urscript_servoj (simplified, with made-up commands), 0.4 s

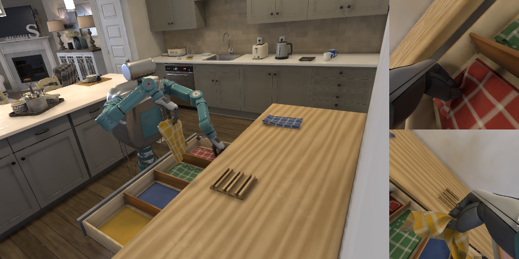R joints 107 46 -64 100 68 -94 47, 581 -238 1117, 5 0 -100, 100 0 5, 2, tips 14 32 126, 22 47 124, 4 50 125. L joints 90 5 -106 54 60 -53 65, 656 40 763, -10 1 -100, -100 0 10, 0, tips 14 -36 125, 18 -51 126, 4 -51 126. Torso joints 234. Base. Camera 1393 -1101 1616, -56 71 -43, 81 58 -11
right: servoj([1.8672, 0.8083, -1.1155, 1.7419, 1.1831, -1.6384, 0.8245])
right: rq_move(251)
right: set_thumb([0.014, 0.032, 0.126])
right: set_index([0.022, 0.047, 0.124])
right: set_middle([0.004, 0.050, 0.125])
left: servoj([1.5627, 0.0835, -1.8453, 0.9418, 1.0462, -0.9260, 1.1405])
left: rq_move(255)
left: set_thumb([0.014, -0.036, 0.125])
left: set_index([0.018, -0.051, 0.126])
left: set_middle([0.004, -0.051, 0.126])
set_torso([0.234])
set_base([0.000, 0.000, 0.0000])

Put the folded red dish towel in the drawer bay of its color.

right: servoj([1.8674, 0.8066, -1.1159, 1.7386, 1.1828, -1.6380, 0.8229])
right: rq_move(255)
right: set_thumb([0.017, 0.059, 0.116])
right: set_index([0.020, 0.034, 0.118])
right: set_middle([0.005, 0.042, 0.121])
left: servoj([1.5469, 0.0653, -1.8416, 0.8920, 1.0533, -0.9086, 1.1128])
left: set_thumb([0.017, -0.060, 0.117])
left: set_index([0.020, -0.034, 0.119])
left: set_middle([0.005, -0.042, 0.122])
